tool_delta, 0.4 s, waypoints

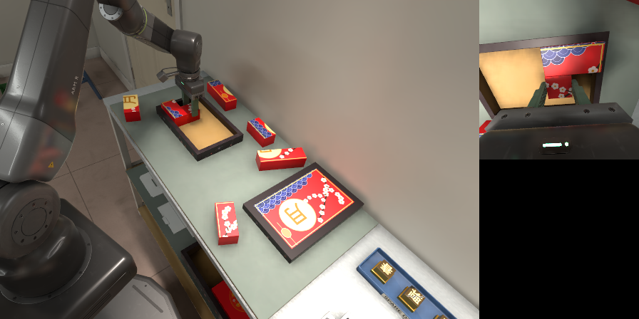R -114 609 799, 0 100 0, -60 0 80, 48. Camera 668, 7 73 68, 100 -9 0

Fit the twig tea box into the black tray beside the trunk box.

R500500498500500500515
